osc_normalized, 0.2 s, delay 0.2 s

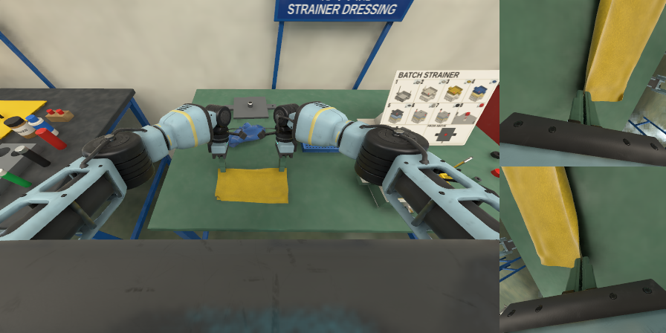R 531 -127 26, -41 0 -91, 91 0 -41, 2. L 530 105 25, -40 -1 -91, -91 0 40, 2. Base. Head 0 54. Camera 149 0 571, 58 0 -81, 0 -100 0

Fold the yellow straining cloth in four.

[0.000, 0.000, 0.000, 0.000, 0.000, 0.000, 0.71, 0.000, 0.000, 0.000, 0.000, 0.000, 0.000, 0.71, 0.000, 0.000, 0.000, 0.000, 0.000]
